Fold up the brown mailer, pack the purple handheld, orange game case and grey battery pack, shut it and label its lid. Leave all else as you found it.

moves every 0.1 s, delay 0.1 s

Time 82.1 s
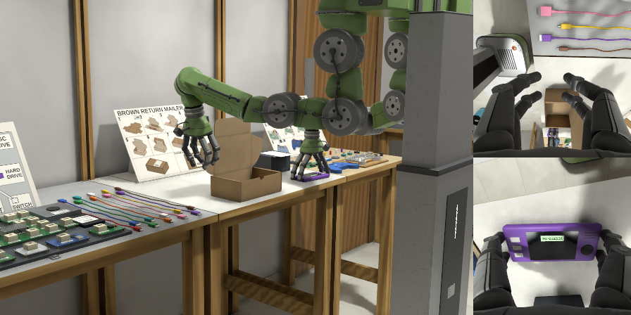C510 R572621812500600500423500436126t518420644i518582643m482581643r482419643e612559745 L473585697514598515426500568034t518525646i518475647m482475647r482525646e532540653

Rt500518505i500471508m500472508r500529508
Rt500522506i500466508m500466508r500536508
hold
Ri500466508
R501498499
R501491499t500521506
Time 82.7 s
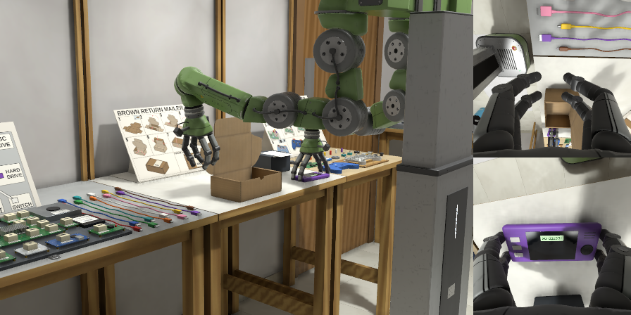C510 R572621812500600500423500436126t518422643i518579643m482579643r482421643e612559745 L473585697514598515426500568034t518525646i518475647m482475647r482525646e532540653

R500480500
R500465500
R500453499
R497449496
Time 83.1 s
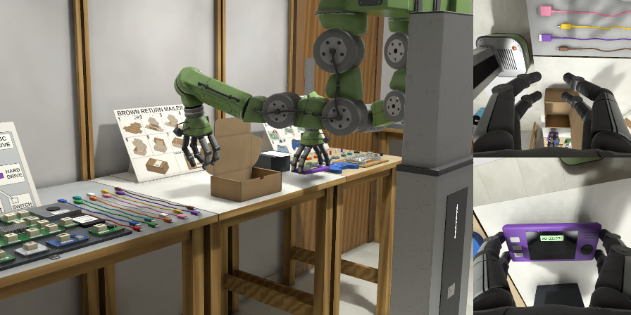C510 R572611812500600500423500436126t518422643i518579643m482579643r482421643e612556745 L473585697514598515426500568034t518525646i518475647m482475647r482525646e532540653

R491454490
R479471479499499500500
R467487468499497500500
R462497462
